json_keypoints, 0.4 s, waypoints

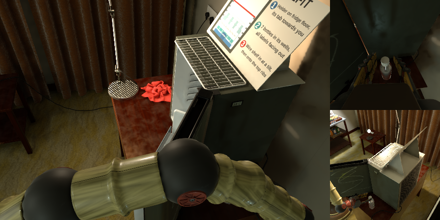R 755 -127 983, 34 76 -55, 91 -42 -1, 56. Base. Camera 193 -358 1780, 45 57 -69, 81 -59 5
{"arm": {"points": [714.0, -218.2, 1048.1, 720.6, -110.7, 983.1, 789.6, -142.4, 982.0]}, "base": [0.0, 0.0, 0.000]}

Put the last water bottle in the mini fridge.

{"arm": {"points": [726.2, -193.5, 1010.2, 733.1, -86.2, 944.8, 802.1, -117.8, 944.2]}}
